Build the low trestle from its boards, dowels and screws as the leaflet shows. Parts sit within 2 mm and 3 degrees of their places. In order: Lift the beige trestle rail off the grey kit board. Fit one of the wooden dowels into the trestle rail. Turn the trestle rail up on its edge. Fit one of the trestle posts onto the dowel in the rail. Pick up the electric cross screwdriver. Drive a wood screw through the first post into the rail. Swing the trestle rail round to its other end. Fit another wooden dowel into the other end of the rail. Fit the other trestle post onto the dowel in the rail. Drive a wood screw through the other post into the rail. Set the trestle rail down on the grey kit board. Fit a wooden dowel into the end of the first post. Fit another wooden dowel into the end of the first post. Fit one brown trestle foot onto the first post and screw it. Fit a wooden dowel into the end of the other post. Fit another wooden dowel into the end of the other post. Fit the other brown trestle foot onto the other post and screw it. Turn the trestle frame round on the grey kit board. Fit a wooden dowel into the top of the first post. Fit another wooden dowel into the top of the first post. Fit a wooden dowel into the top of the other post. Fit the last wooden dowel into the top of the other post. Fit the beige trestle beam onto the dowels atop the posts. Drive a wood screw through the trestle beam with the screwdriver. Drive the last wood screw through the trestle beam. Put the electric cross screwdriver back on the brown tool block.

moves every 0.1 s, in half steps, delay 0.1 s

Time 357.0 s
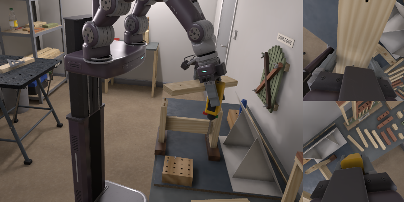C524 R558584441535592480451500413046e491492486 L567611554501600500542500409090e525504579

L444456397500554500500
L446490401500550500500
L450522411499544502500
L465548443499530502500
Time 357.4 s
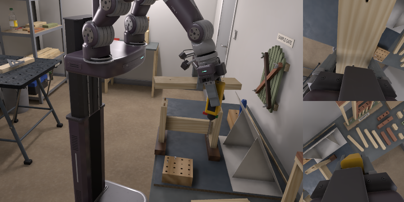C524 R558584441535592480451500413046e491492486 L556603533501600501506501400090e518501569

L484552473497516500500
L492540493
L496520499498502499500
L496506502500502500500
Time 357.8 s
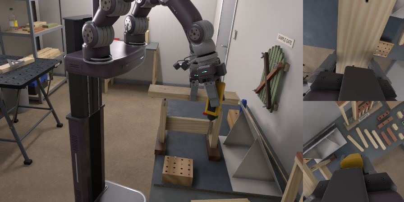C524 R558584440535592481451500413046e491492486 L552614524500600500491500400090e518509562

hold
hold
hold
hold
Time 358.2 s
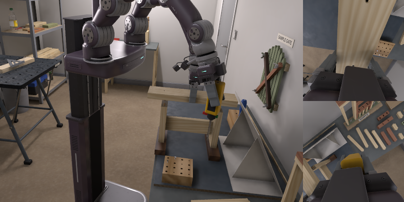C524 R558584441535592480451500413046e491492486 L552615524500600501490500401090e519510562

hold
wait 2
L496494505
hold
L498496506
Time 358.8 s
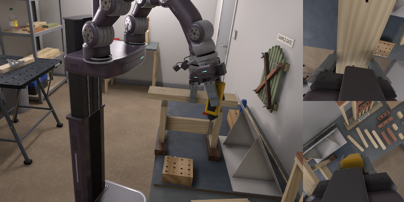C524 R558584441535592480451500413046e491492486 L552615524500600500490500401090e519510562

L498496506
hold
hold
L503510503
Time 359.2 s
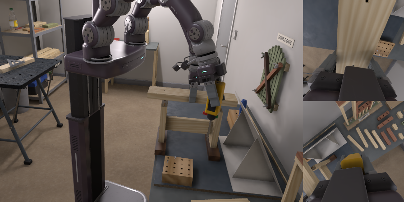C524 R558584441535592480451500413046e491492486 L551615524500600500490500401090e518510562

L509522502500498500500
L507522504
L503512503
L499508504
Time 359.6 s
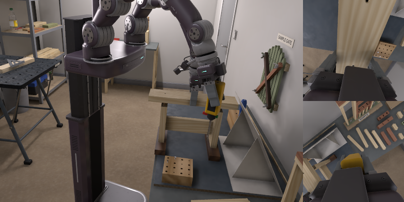C524 R558584441535592480451500413046e491492486 L553619524500600501491501400090e520513561

L496506505
hold
L499502504
hold
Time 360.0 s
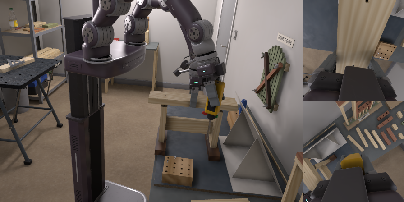C524 R558584441535592480451500413046e491492486 L553621524500600500491500400090e521514560

hold
L499508504
L499512504
L499518504
L499522504
